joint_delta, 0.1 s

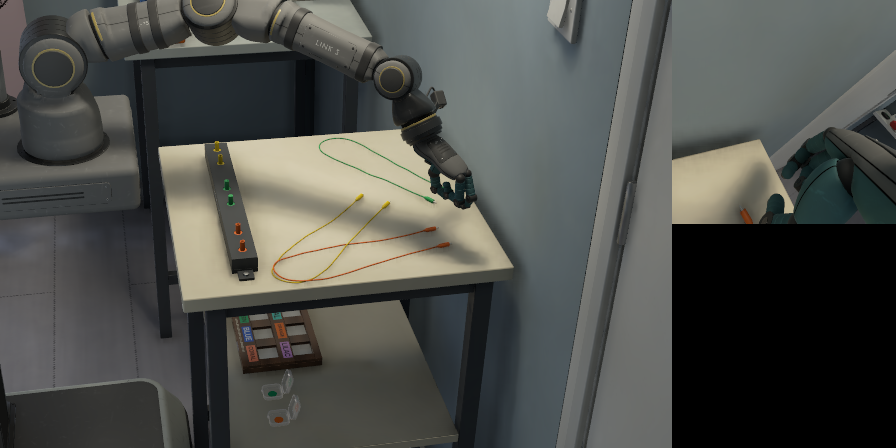R joints 0 70 -49 50 30 40 38, 650 -266 77, 9 5 -99, 46 -89 0, 10, tips 14 24 90, 15 55 92, 5 36 62. Torso joints 530. Base. Camera 140 -1699 965, 19 83 -52, 98 -21 3

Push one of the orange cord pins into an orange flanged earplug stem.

R489556464473494521613501t500500500i500500500m499500500 B500500500
